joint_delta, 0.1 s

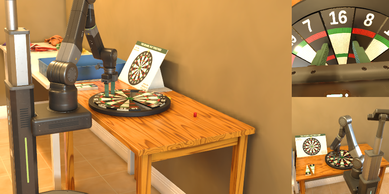R joints -36 35 114 0 31 -90, 384 150 49, 0 0 -100, 81 59 0, 54. Torso joints 446. Base. Camera -535 -2010 700, 45 85 -28, 88 -47 2

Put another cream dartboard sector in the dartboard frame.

R497488497500515503500 B500500500
